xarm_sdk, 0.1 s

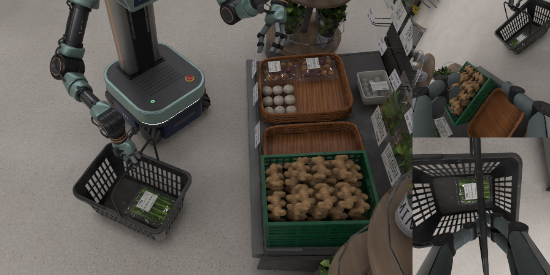R 471 -439 398, 17 7 -98, 92 35 18, 0, tips 0 -3 144, 12 4 145, -12 4 145. L 607 100 730, 35 -63 -69, -83 14 -55, 66, tips 0 42 145, 12 -40 146, -12 -41 146. Camera 1207 -743 1556, -44 41 -80, 67 74 0
right.set_servo_cartesian([471.3, -439.5, 398.2, 169.6, -0.1, 110.9])
right.set_gripper_position(0)
right.move_thumb(0.0, -3.3, 143.8)
right.move_index(11.5, 3.6, 145.2)
right.move_middle(-11.5, 3.6, 145.2)
left.set_servo_cartesian([606.9, 99.7, 730.3, -141.7, -28.3, -119.9])
left.set_gripper_position(442)
left.move_thumb(0.0, 41.9, 145.4)
left.move_index(11.5, -40.5, 146.2)
left.move_middle(-11.5, -40.9, 146.4)

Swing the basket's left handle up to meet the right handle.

right.set_servo_cartesian([455.5, -445.9, 397.9, 169.6, -0.1, 110.9])
right.move_thumb(0.0, 14.5, 133.6)
right.move_index(11.5, -11.5, 137.3)
right.move_middle(-11.5, -12.5, 136.5)
left.set_servo_cartesian([606.6, 100.0, 730.5, -141.6, -28.4, -119.9])
left.set_gripper_position(446)
left.move_thumb(0.0, 42.2, 145.5)
left.move_index(11.5, -41.3, 146.1)
left.move_middle(-11.5, -41.2, 146.4)
